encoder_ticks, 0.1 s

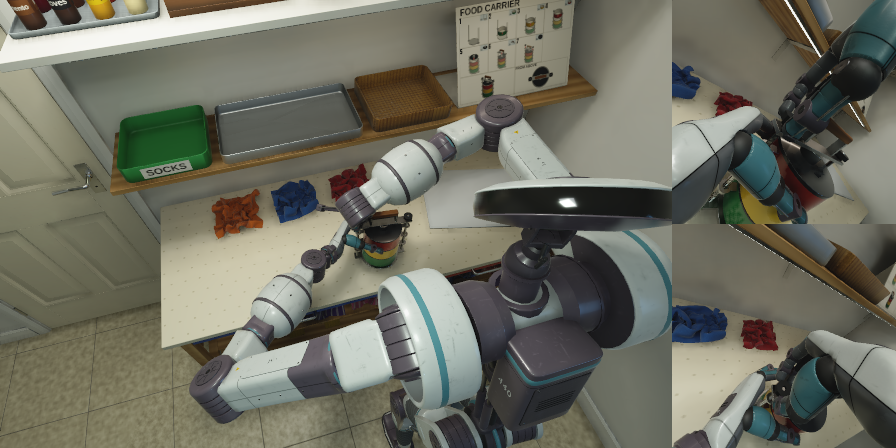R joints 106 6 -103 113 62 -106 140, 531 146 1020, 0 0 -100, 83 -56 0, 25, tips 21 34 153, 34 79 154, 9 79 154. L joints 29 59 -47 114 137 -14 -11, 526 89 935, -13 -96 -26, -99 13 0, 116, tips 21 10 153, 30 -127 154, 6 -125 155. Torso joints 530. Base. Camera -160 389 2036, 56 -14 -81, -27 -96 -2
3256,2119,873,3330,2759,836,3637,25,21,34,153,34,79,154,9,79,154,2375,2718,1513,3350,3612,1889,1926,116,21,10,153,30,-127,154,6,-125,155,530,0,0,2048

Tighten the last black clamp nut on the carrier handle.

3256,2119,873,3330,2758,837,3637,39,21,26,153,34,88,154,9,88,154,2376,2719,1511,3350,3611,1890,1928,101,22,-14,157,29,-116,157,6,-112,156,530,0,0,2048
